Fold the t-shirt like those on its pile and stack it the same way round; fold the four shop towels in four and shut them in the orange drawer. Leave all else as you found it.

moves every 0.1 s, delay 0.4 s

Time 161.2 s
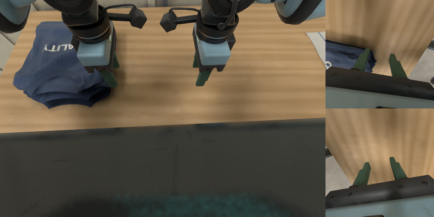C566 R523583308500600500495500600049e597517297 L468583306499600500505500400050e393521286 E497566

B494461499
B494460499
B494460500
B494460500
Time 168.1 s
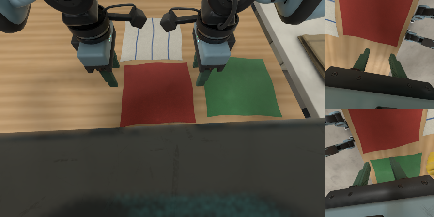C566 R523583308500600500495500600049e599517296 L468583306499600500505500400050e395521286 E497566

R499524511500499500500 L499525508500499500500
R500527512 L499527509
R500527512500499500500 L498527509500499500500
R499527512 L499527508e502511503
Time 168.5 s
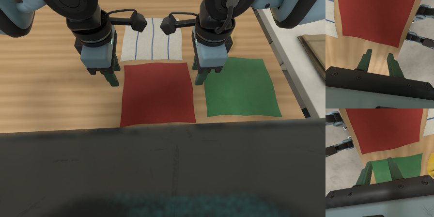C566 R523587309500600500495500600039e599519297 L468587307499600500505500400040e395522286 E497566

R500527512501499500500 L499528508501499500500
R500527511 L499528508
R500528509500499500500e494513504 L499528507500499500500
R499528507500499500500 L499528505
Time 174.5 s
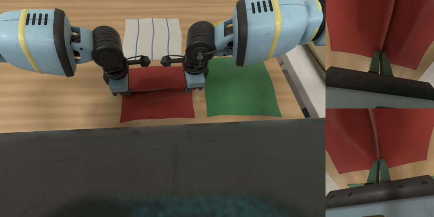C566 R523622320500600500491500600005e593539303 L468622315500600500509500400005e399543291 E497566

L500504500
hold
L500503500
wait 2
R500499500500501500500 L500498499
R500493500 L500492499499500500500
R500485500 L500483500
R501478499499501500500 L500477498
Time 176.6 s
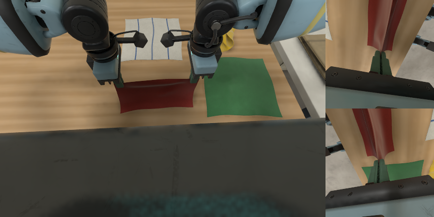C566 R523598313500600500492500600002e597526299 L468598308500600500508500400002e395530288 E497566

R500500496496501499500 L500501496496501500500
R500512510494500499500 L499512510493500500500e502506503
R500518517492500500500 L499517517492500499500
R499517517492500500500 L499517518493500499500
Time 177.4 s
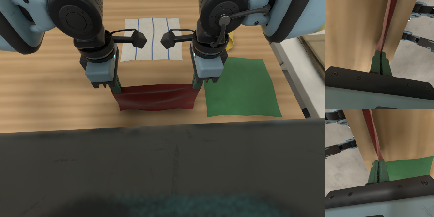C566 R524594307501600492494508599002e598525299 L468594303501600491507491401002e394529287 E497566

R499514518492500499500 L499514518491500500500
R499513517492500499500 L498513518491500500500
R499513518491500499500 L498513518492500499500
R500512519491500499500 L499513518492500499500
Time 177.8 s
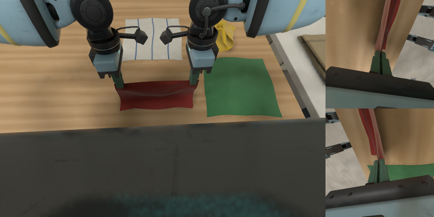C566 R523601314501598479494521597002e594531302 L468601310502598479506479403002e398535290 E497566

R500512519492500499500 L499512519492500500500e521509508
R499512519493500500500 L498511519492500500500e523509508
R499512519493500499500 L498511519492500500500e525512508
R500511519492500499500 L498512519492500500500e528513507
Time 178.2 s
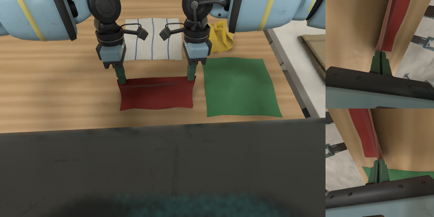C566 R523606321502595467494533594002e587538304 L467606317502594467506467406002e404541293 E497566

R500510520492500499500 L498511520493500500500
R500509520493500499500 L499510519493500500500
R500508516495500499500 L498509515494500500500
R500505512497500499500 L498505511496500500500
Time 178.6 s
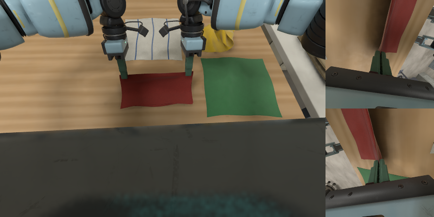C566 R522612330503590456494544589002e577544306 L466612326503589455506455411002e414546297 E497566

R500502506498500500500 L499502506
hold
hold
R501500500500500499510 L500500500500500500510
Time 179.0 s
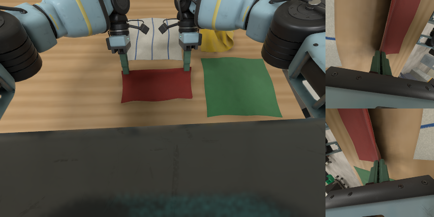C566 R522616339504583445495555583002e561551306 L466616335504583444506444417002e429552299 E497566

R501499501500500499516 L499499500500500500516
R500498500 L500498500
R499497500 L500497501
R499494503 L500494503
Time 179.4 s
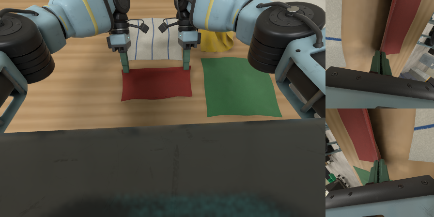C566 R522617340503582443495557582002e556552306 L466617336504582443506443418002e433553299 E497566

R499490507 L500490506
R499485508 L500485508
R499482508 L500482508
R499478509 L500478508
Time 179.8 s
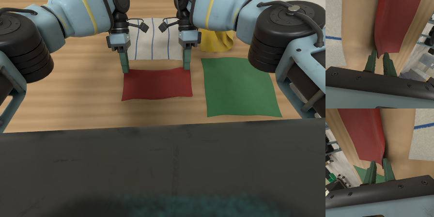C566 R522616340504582443495557582018e556552306 L466616336504582443506443418018e433552299 E497566

R499476508 L500477508
R500484504500500500500 L499485505
hold
L500500500
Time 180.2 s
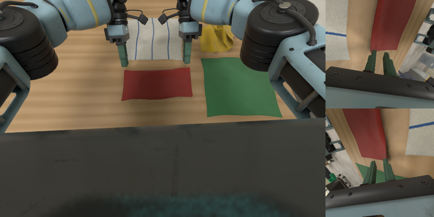C566 R521610344504582443495557582018e550550305 L465610340504582444506443418018e437550300 E497566

hold
R499500500
hold
hold
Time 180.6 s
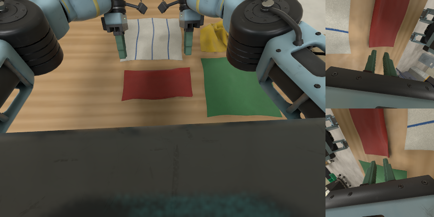C566 R522604346504582444495557582018e542549304 L465604342504582444506443418018e440547300 E497566

hold
hold
R500499505503500500522e516493504 L499499504503500500522
R499497509507500500500e529486507 L499497509507500500500
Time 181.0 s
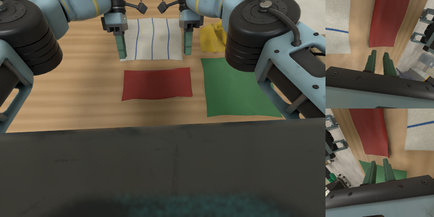C566 R521604346504582444495557582018e542549304 L465604342504582444506443418018e440547300 E497566

R499494512511500501500e534481507 L498494513511500501500
R498492516515500502500 L498492516514500501500
R497493517516500502500 L497492517516500501500e478482500
R497492517516500501500 L497492518516500501500e480482498
R497491517515500501500 L497491518516500501500
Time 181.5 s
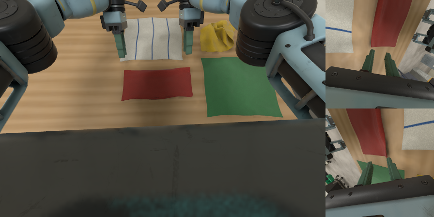C566 R521603347504585448495553585040e548545305 L465603343504585448506448415034e437546300 E497566

R498492518515500501500 L497491518516500501500
R497492518516500501500 L497492518515500501500
R497491517515500501500 L497491518515500501500
R498493514512500501500 L498492514513500500500
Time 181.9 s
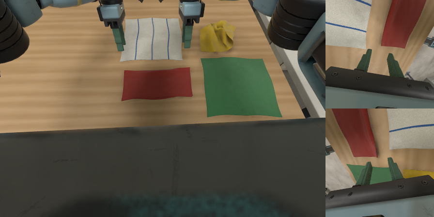C566 R520600355502595469494531595040e560538307 L464600351502595468506468405040e429539300 E497566

R499494510509500501500 L499494510509500500500
R499497505505499501500 L499498505
L500500502501500500500
R500500501500500500500
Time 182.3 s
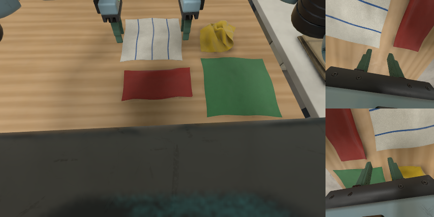C566 R519596362501600491494509599040e566532307 L463596359500600491506491401040e422534299 E497566

R500500500
B501500500
B510501501
B524503501
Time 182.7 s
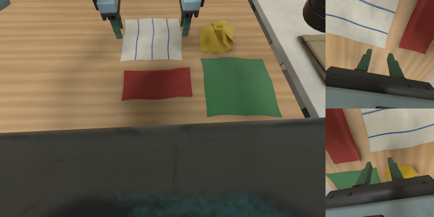C566 R518595365499600500493500600040e568530307 L462595362500600499506499400040e419533298 E497566

B538504502
B546504502
B544504502
B532503502
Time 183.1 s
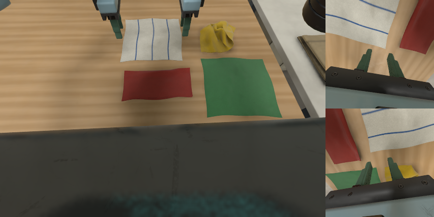C566 R518594365500600500493500600040e568530308 L462594362500600500506500400040e419533299 E497566

B515502501
hold
hold
hold
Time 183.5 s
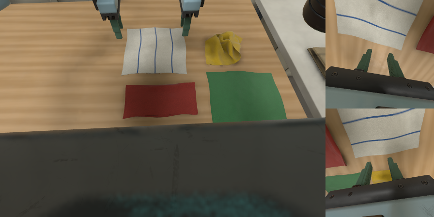C566 R518595365500600499494501600040e568530306 L462595361500600499506499400040e420533297 E497566

hold
hold
hold
hold
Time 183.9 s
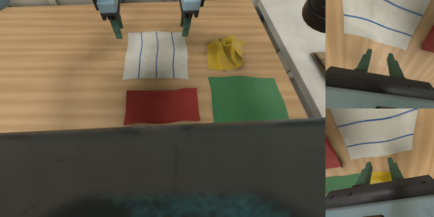C566 R518595365500600500493500600040e568530307 L462595362500600499506499400040e420533299 E497566

hold
hold
R501506500 L501506501
R501513500 L502513502
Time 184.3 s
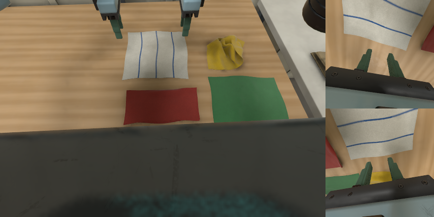C566 R518595365500600500493500600040e568530307 L462595362500600499506499400040e419533298 E497566

R502522500500501500500 L504522502500501500500
R503527500 L504527504
R503529501500501500500 L504529504500502500500
R503529501500502500500 L503528503
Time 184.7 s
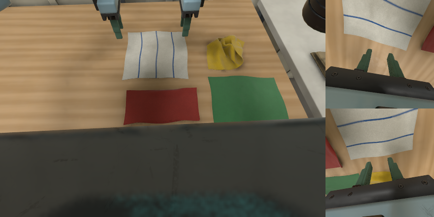C566 R518596365500600500493500600040e568530307 L462596362500600499506499400040e420533298 E497566

R502529500 L503529502501501500500
R501528499500501500500 L501529501501501500500
R500523500 L501523501e506510500
R500517501 L500516500e505505501
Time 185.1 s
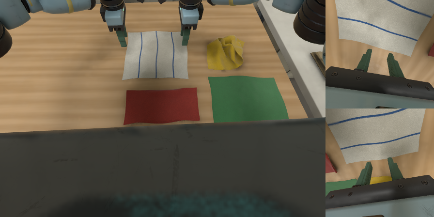C566 R519607365500600500495500600040e568536307 L464607363500600499505499400040e423540299 E497566

R500509500 L500508500
hold
R500499500
hold
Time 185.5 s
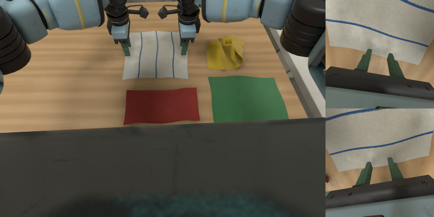C566 R520618365500600499497501600040e567543307 L465619364500600500503500400040e426546299 E497566

L500500500
R500501500 L500502500
R500503500 L500503500
R500504500 L500503500
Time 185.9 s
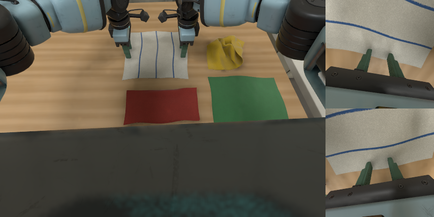C566 R520621365500600500497500600040e566545307 L465621364500600500503500400040e426547299 E497566

R500504500 L500503500
R500503500 L500504500
R500503500 L500504500
R500504500 L500503500
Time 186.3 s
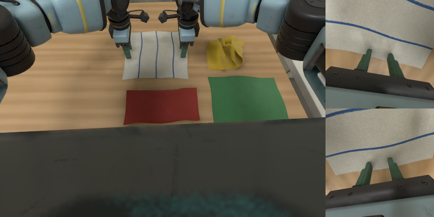C566 R520622365500600500497500600040e566545307 L465622364500600500503500400040e427548299 E497566

L500504500
hold
hold
hold
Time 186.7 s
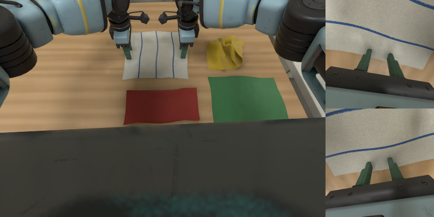C566 R520622366500600500497500600040e566546307 L465623364500600500503500400040e427548300 E497566

R500504500500500499492 L500504500500500500492
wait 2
R500503500
R500503500500500500495 L500504500500500500495
hold
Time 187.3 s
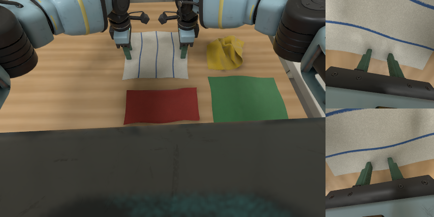C566 R520622366500600500497500600039e565546308 L465623364500600500503500400039e427549300 E497566

hold
hold
R500504501500501501494 L500504500500500500494
hold
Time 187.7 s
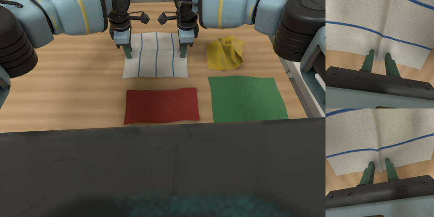C566 R520622365500600500497500600027e565546308 L465623364500600500503500400027e427549300 E497566

R501503501500500500500
hold
R500504501500500500494 L499504500500500500494
hold
hold
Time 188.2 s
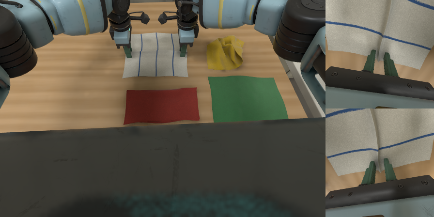C566 R520622365500600500497500600022e565546308 L465623364500600500503500400022e427549300 E497566

hold
R500503500500500500494 L499504501499500500494
hold
R501504501 L500504500
hold
